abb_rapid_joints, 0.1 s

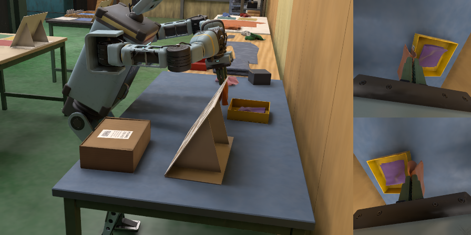R joints 118 22 -83 96 79 -94 -14, 542 -65 166, 25 -1 -97, -97 5 -25, 3. L joints 128 17 -96 91 88 -83 -19, 547 33 165, 24 -2 -97, 97 -6 24, 4. Torso joints 416. Base. Camera 646 -1947 662, -15 93 -34, 98 18 3
T_ROB_R: MoveAbsJ [118.1,21.8,-82.9,95.9,79.1,-94.4,-14.0], vmax, fine, tool0;
T_ROB_R: g_MoveTo 3.3;
T_ROB_L: MoveAbsJ [127.8,17.2,-95.7,91.5,88.2,-82.9,-18.9], vmax, fine, tool0;
T_ROB_L: g_MoveTo 3.7;
Set_torso [415.5];
Set_base [0.0,0.0,0.0];

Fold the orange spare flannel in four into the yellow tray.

T_ROB_R: MoveAbsJ [119.2,21.4,-84.8,94.4,75.1,-91.6,-15.0], vmax, fine, tool0;
T_ROB_R: g_MoveTo 0.0;
T_ROB_L: MoveAbsJ [127.8,17.0,-96.4,90.2,83.8,-80.3,-19.2], vmax, fine, tool0;
T_ROB_L: g_MoveTo 3.8;
Set_torso [416.4];
